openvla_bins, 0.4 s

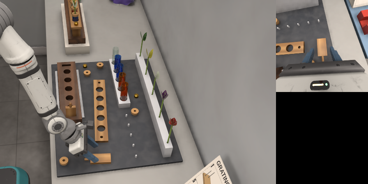R -160 221 1307, 50 57 65, 10 71 -70, 55. Base. Camera 1154, 9 -70 -70

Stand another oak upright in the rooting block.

128 135 135 128 128 128 127 128 128 128
